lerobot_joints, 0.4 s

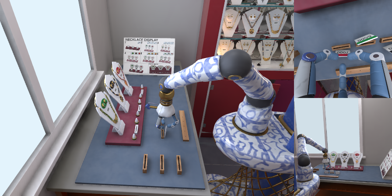R joints -44 48 -62 116 56 53 81, 469 -28 925, 0 0 -100, -65 -76 0, 26, tips 0 -21 132, 18 10 133, -18 10 132. Torso joints 585. Base. Camera 520 736 1602, 5 -83 -55, -100 -5 -1
{"j1.pos": -43.8, "j2.pos": 48.4, "j3.pos": -62.2, "j4.pos": 115.9, "j5.pos": 55.8, "j6.pos": 52.9, "j7.pos": 81.0, "grip.pos": 18, "thumb_x.pos": 0.0, "thumb_y.pos": -21.0, "thumb_z.pos": 132.4, "index_x.pos": 18.2, "index_y.pos": 10.5, "index_z.pos": 132.7, "middle_x.pos": -18.3, "middle_y.pos": 9.9, "middle_z.pos": 132.1, "t1.pos": 584.9, "forward.pos": 0.0, "left.pos": 0.0, "turn_left.pos": 0.0}

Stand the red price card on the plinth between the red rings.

{"j1.pos": -41.2, "j2.pos": 51.1, "j3.pos": -58.2, "j4.pos": 116.1, "j5.pos": 59.8, "j6.pos": 49.8, "j7.pos": 78.3, "grip.pos": 18, "thumb_x.pos": 0.0, "thumb_y.pos": -20.8, "thumb_z.pos": 132.1, "index_x.pos": 18.5, "index_y.pos": 10.5, "index_z.pos": 132.8, "middle_x.pos": -18.4, "middle_y.pos": 9.9, "middle_z.pos": 132.0, "t1.pos": 585.0, "forward.pos": 0.0, "left.pos": 0.1, "turn_left.pos": 0.0}
